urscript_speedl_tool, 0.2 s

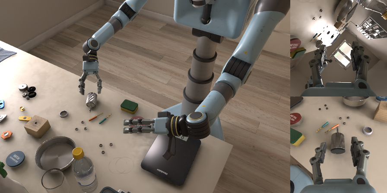R -252 783 818, 4 51 -86, -100 1 -4, 64. L -50 672 525, -91 34 23, -41 -77 -49, 66. Camera 835, 0 70 71, 100 0 0

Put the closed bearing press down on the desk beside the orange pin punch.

speedl(in_tool([0.106, -0.004, -0.125, 0.00, 0.00, 0.00]), a=5) # right
rq_move(98) # right
speedl(in_tool([0.000, 0.000, 0.000, 0.00, 0.00, 0.00]), a=5) # left
rq_move(91) # left
